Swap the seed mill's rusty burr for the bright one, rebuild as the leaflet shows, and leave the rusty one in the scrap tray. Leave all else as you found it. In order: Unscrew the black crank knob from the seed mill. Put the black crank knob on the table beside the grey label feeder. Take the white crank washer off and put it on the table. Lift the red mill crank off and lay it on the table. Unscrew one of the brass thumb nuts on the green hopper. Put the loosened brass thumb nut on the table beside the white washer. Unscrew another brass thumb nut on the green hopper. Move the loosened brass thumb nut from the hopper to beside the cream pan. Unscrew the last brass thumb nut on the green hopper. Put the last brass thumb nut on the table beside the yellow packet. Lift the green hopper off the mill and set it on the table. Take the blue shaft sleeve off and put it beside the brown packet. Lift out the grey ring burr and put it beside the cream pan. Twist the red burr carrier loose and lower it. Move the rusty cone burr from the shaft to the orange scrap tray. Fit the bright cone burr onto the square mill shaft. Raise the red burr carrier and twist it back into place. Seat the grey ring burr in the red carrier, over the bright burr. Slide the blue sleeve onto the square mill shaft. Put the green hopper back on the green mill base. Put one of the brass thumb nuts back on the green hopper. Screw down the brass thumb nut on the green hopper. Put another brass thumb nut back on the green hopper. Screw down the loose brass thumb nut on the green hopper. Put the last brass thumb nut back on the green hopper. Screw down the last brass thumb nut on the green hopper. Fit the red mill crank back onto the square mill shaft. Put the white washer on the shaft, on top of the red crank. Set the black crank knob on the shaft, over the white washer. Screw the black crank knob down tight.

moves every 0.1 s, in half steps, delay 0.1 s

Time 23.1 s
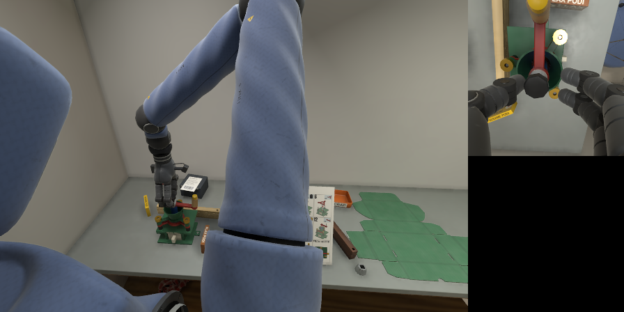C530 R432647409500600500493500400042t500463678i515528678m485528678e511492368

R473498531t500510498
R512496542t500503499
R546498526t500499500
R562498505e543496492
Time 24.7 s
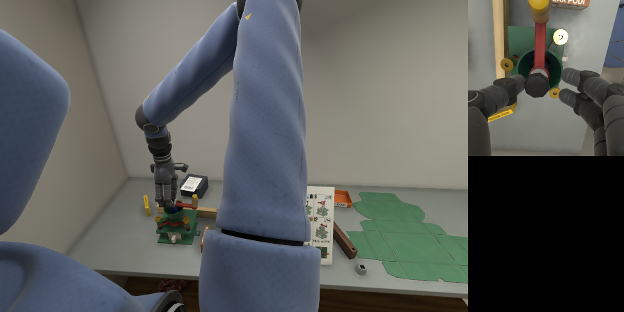C530 R436646409500600500493500400044t500462678i515529678m485529678e513491367

R449502497t500516497
R466500523t500517496
R500498543e492512512
R534498530t500497501e519504503
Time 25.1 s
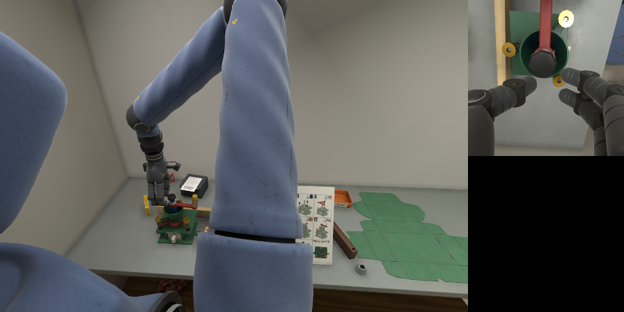C530 R430646413500600500493500400027t500479675i515529678m485529678e508493369

R555498510t500492502e540498495
R567500498t500491502i500494499
R556498483i500492499
R532498463i500497500m500493499
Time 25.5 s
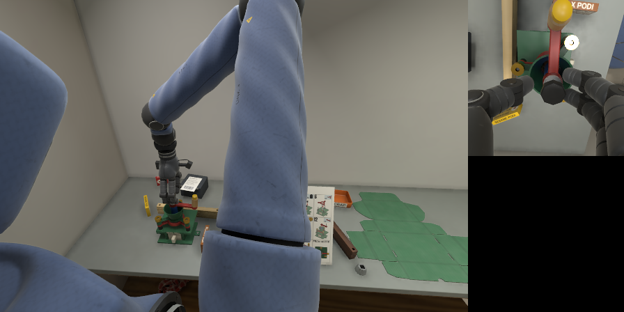C530 R442646413499600500493499400037t500471676i515529678m485533679e518492367

R497498452i500499500
R462498473i500501500m500498500e472498503
R438498495e449504512
R427498500
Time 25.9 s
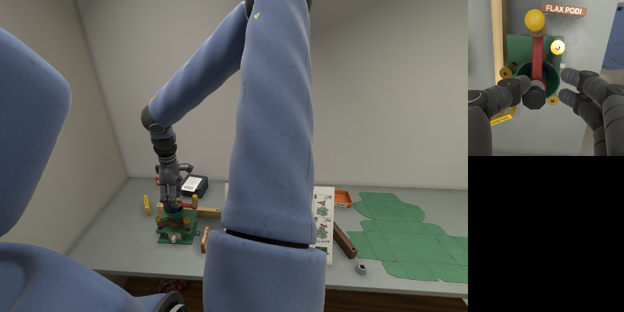C530 R438646408500600500492500400043t500463678i515528678m485528678e514491366

R435500500t500508499
R466500523t500510498
R502496544t500505499
R537498532t500501500e521504502
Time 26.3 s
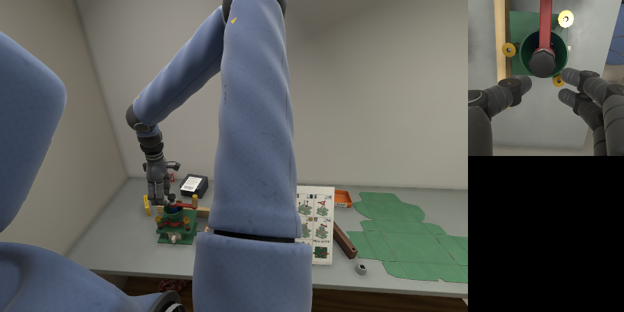C530 R430646413500600500493500400034t500471676i515529678m485528678e508493369

R555500510t500499500
R564500496i500493499m500501500
R556498483t500499500i500492499
R534500463i500497499m500494498
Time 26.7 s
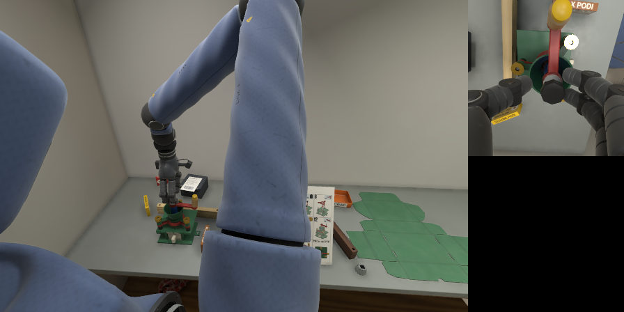C530 R442646413500600500493500400038t500470676i515529678m485533679e518492367

R497500452i500499500m500495499e500490492
R460496473i500501500e470496502
R438496495e454508513
R429498499e452512517
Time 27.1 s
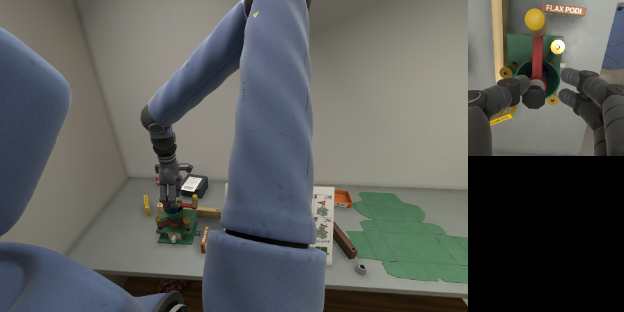C530 R438646408500600500492500400043t500462678i515528678m485528678e514491366

R435500500t500509498e456514516
R466502523t500511498m500501500e474516515
R500498545t500505499
R537496532t500501500
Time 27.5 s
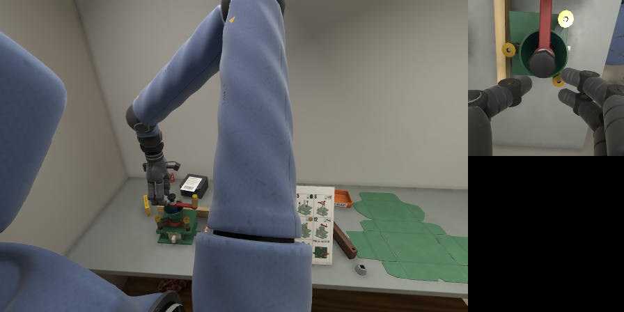C530 R430646413500600500493500400034t500472676i515528678m485528678e508493369

R557498510t500498501
R566500496i500493499
R556498483i500492499m500499500e542490486
R530498464i500497500m500493499e524486485
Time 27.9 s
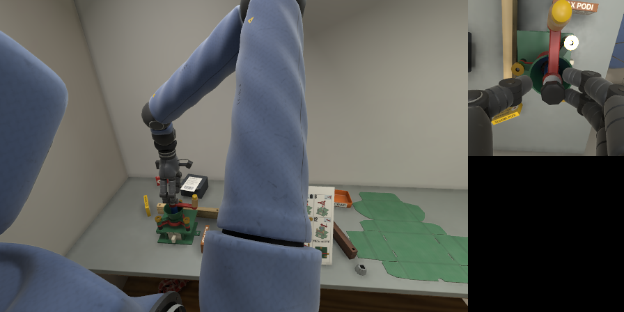C530 R442646413499600500493499400038t500470677i515529678m485533679e518491366

R503498451i500499500
R493498465i500501500m500498500
hold
Rm500501500
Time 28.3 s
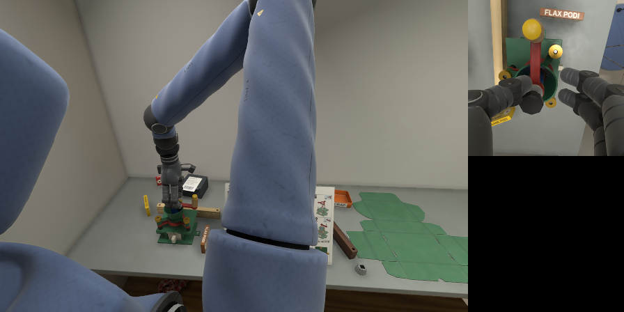C530 R443646406500600500493500400035t500470677i515528678m485528678e519490365

hold
hold
R472498503
R444498506
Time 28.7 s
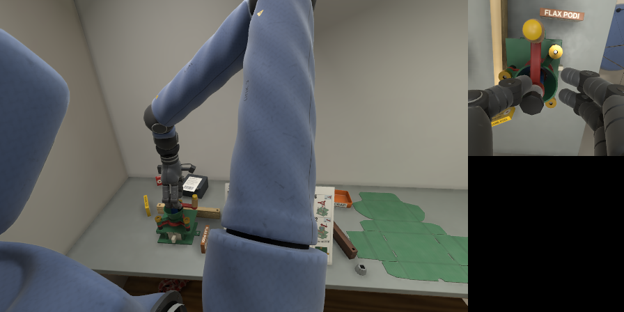C530 R441646407500600500493500400036t500469677i515528678m485529678e518490365

R429498503e448510516
R428500497t500507498e448510514
R456500516t500510498e468514514
R494498542e492514514
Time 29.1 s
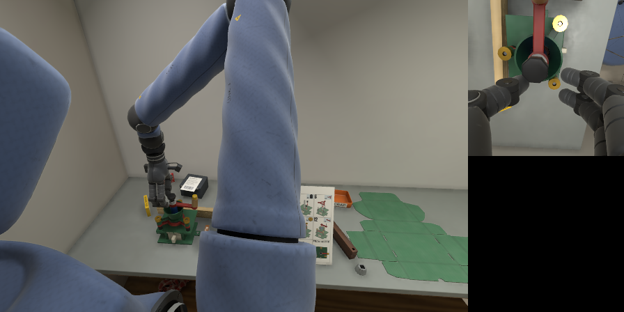C530 R429646410500600500493500400036t500470677i515528678m485529678e507492368

R531498535t500501500e520508506
R554498516t500499500e540500497
R565498500i500495499e549496491
R561498487i500492498e548494487
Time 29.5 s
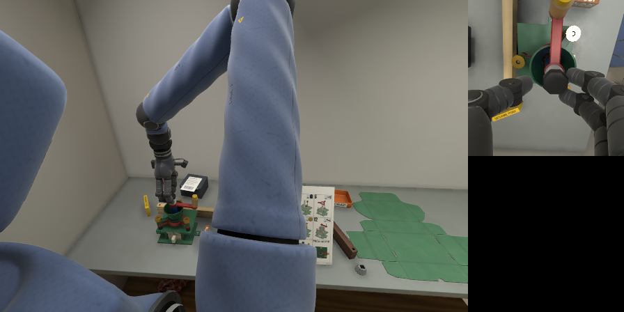C530 R438646414499600499493499400040t500471676i515531678m485534679e514492367

R538500466i500496499m500494499e532490486
R503500451i500499500m500493499
R467496467m500497500
R444496492m500499500
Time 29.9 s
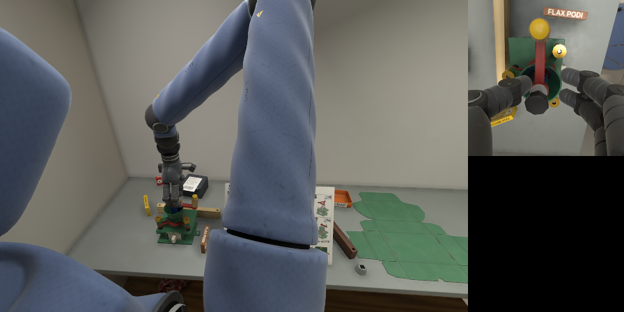C530 R441646408500600500493500400036t500469677i515528678m485528678e517490365

R431498501t500501500
R430502497t500507499e450512516
R458502516t500510498e466512513
R494496542t500506499e490514512
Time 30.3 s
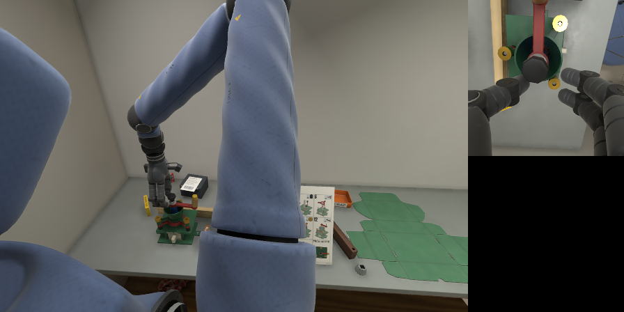C530 R429646410501600500493500400036t500470677i515528678m485528678e507492368

R529496537t500501500
R554498516
R565500498
R559500487t500499500i500492499e546492487
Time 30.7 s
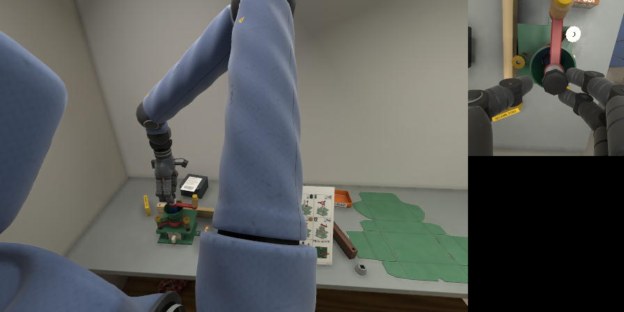C530 R438646414500600499493499400039t500471676i515531678m485534679e515492367

R534500467i500497499
R503500451i500499500m500494499
R467498467m500498500
R444496494e457504512
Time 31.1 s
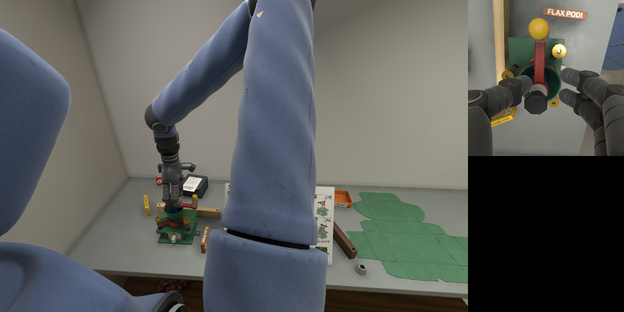C530 R441646408500600500493500400036t500469677i515528678m485528678e517490365

R433498500e448508514
R436502496
R487502505t500509499
R537498522t500506499
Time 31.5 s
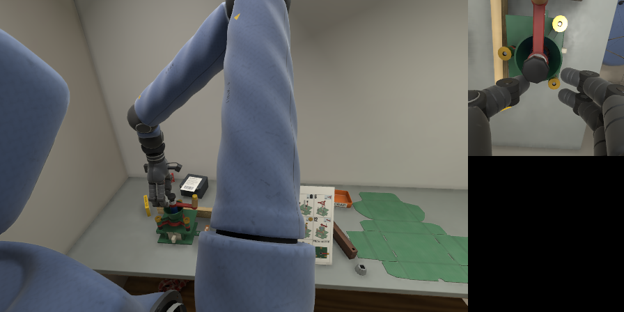C530 R431646409501600500493500400036t500469677i515528678m485528678e510491367

R538496519t500502500
R518498507
Rm500501500
Rt500499500
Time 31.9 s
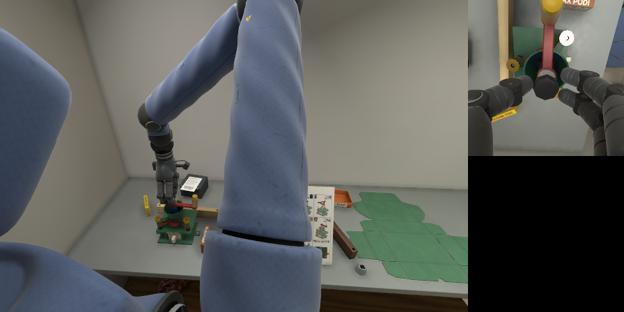C530 R437646412500600500493500400034t500471677i515528678m485528678e514492367

hold
R498498498
Rt500505500i500495500m500495500
hold
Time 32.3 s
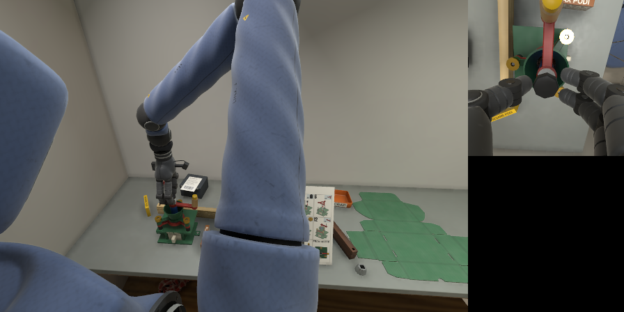C530 R436646412500600500493500400034t500471677i515528678m485528678e513491367

Rt500505500i500495500m500495500
Rt500499500i500495500m500495500
Ri500495500m500495500
Ri500495500m500495500
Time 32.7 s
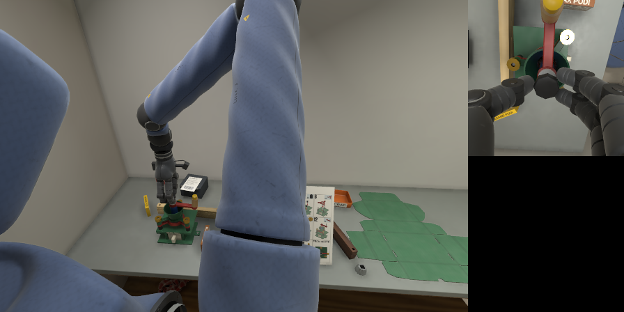C530 R436646412500600500493500400027t500472677i515521678m485523678e513491367

Ri500495500m500500499
Rt500505499i500498499m500498499
Rt500510497i500496498m500495498
Rt500510497i500495498m500493498
Ri500494498
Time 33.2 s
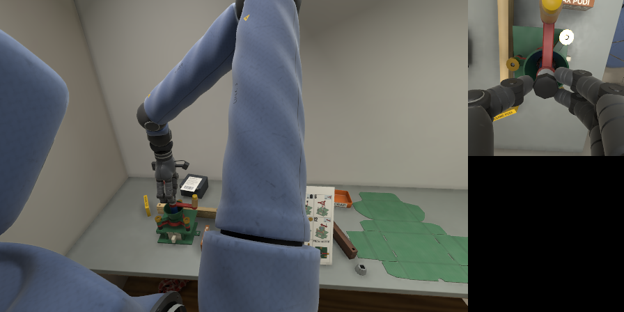C530 R436646412500600500493500400024t500474677i515520678m485522678e513492367

R498494498m500493498
R498492498
R496492499t500509497i500493498m500492498
R496488499t500510497
R498486498t500511496i500492497m500490497
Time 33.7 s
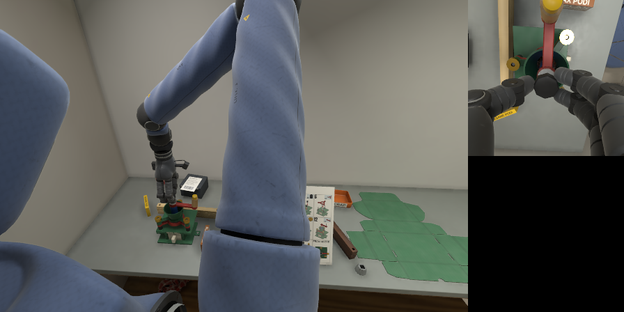C530 R436645412500600500493500400023t500474676i515520678m485521678e513491366

R497484496i500492497
R497480496e499490492
R498476498
R498476498
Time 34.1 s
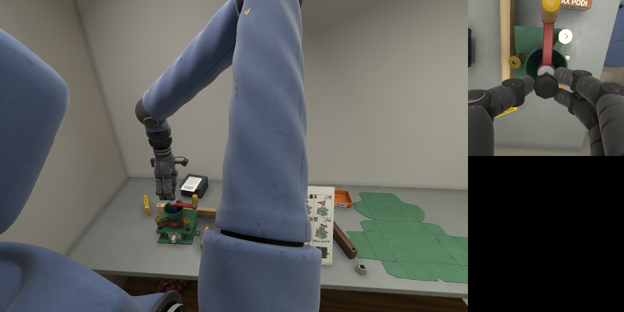C530 R436641412500600500493500400023t500474676i515519678m485521678e514488364

R498480498
hold
hold
hold
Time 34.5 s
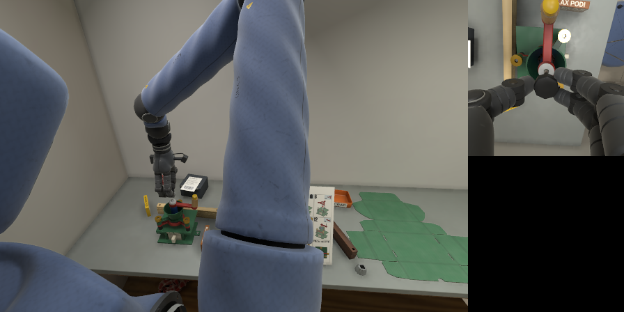C530 R436638412500600500493500400023t500474676i515519678m485521678e514487363

hold
R494498509
R488500521
R480506536
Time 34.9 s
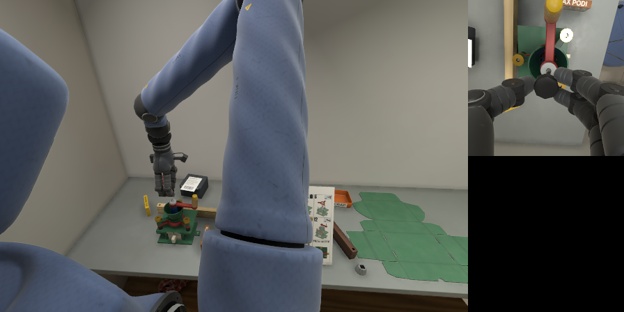C530 R435639414500600500493500400023t500474676i515519678m485521678e513488364

R475514550
R470532559e456538535
R468550567e449550542
R464560570e453564552
